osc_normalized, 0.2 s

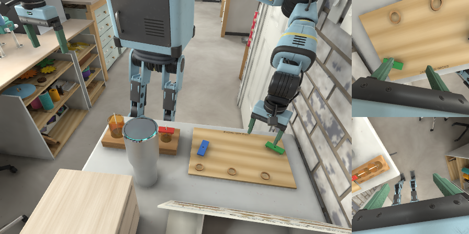R 418 -155 332, 0 0 -100, 0 -100 0, 110. L 305 579 80, 2 -1 -100, -28 -96 0, 82. Base. Camera 915 471 620, -71 -26 -65, -35 94 2

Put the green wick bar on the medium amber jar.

[0.000, 0.000, 0.000, 0.000, 0.000, 0.000, -1.00, -0.063, 0.219, -0.083, 0.010, 0.009, -0.098, -0.49, 0.000, 0.000, 0.000]
